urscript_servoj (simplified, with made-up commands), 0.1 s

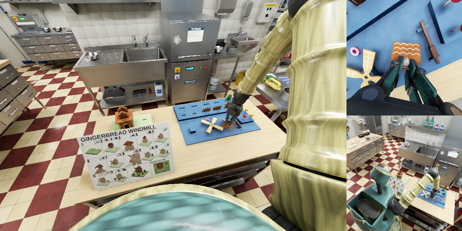R joints 132 17 -17 106 3 -24 13, 666 -487 911, 0 0 -100, -64 -77 0, 14. Torso joints 715. Base. Head -8 45. Camera 131 -12 1565, 70 -10 -71, -14 -99 0
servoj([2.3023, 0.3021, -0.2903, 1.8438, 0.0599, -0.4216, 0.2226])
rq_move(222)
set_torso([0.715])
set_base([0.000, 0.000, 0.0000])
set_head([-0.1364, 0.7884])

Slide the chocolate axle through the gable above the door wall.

servoj([2.2864, 0.2927, -0.2782, 1.8212, 0.0671, -0.4307, 0.2314])
rq_move(238)
set_base([0.000, 0.000, -0.0001])
set_head([-0.1378, 0.7884])
